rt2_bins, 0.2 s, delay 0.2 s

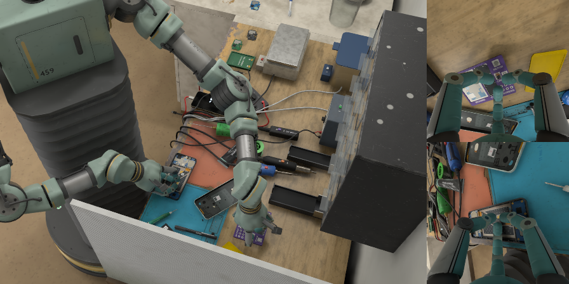R 332 178 22, 11 68 -73, -11 -72 -68, 9, tips 0 -12 146, 11 6 147, -12 6 147. L 595 303 21, 12 6 -99, 75 -65 5, 16, tips 0 16 133, 14 -8 133, -14 -8 132. Base. Camera 1015 -79 1259, -50 29 -82, 48 87 1

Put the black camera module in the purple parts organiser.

0 128 128 128 128 128 128 209 128 128 128 128 128 128 128 128 128 128 128 130 128 128 128 226 128 128 128 128 128 128 128 128 128 128 128 128
